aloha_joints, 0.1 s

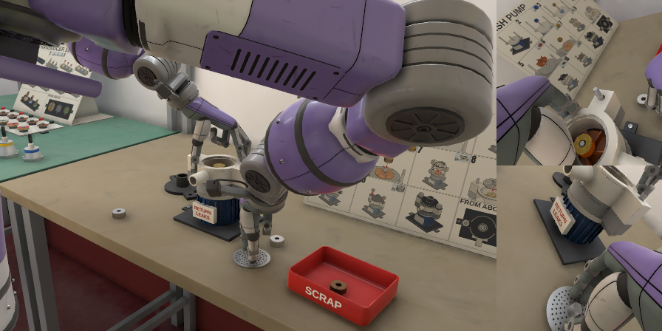R joints 83 55 -114 114 28 -31 53, 390 -139 19, 0 0 -100, 77 64 0, 25, tips 15 27 124, 23 67 125, 6 67 125, -10 40 66. L joints 96 34 -107 104 53 -38 50, 471 0 126, -1 -9 -100, -76 65 -5, 84, tips 15 4 125, 24 -97 127, 5 -94 126, -10 -43 56. Torso joints 521. Base. Camera -167 -525 416, 77 55 -33, 59 -81 3
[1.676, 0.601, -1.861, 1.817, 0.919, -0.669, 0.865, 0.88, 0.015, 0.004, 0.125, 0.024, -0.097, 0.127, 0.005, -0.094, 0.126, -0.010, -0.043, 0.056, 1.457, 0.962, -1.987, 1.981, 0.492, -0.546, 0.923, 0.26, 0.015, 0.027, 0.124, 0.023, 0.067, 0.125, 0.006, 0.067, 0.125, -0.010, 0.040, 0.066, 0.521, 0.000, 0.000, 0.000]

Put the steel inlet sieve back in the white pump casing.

[1.672, 0.603, -1.860, 1.818, 0.910, -0.667, 0.867, 0.87, 0.015, 0.004, 0.125, 0.024, -0.098, 0.127, 0.006, -0.094, 0.126, -0.010, -0.043, 0.056, 1.455, 0.961, -1.987, 1.980, 0.491, -0.545, 0.923, 0.15, 0.015, 0.032, 0.124, 0.023, 0.062, 0.125, 0.006, 0.062, 0.125, -0.010, 0.040, 0.067, 0.521, 0.000, 0.000, 0.000]
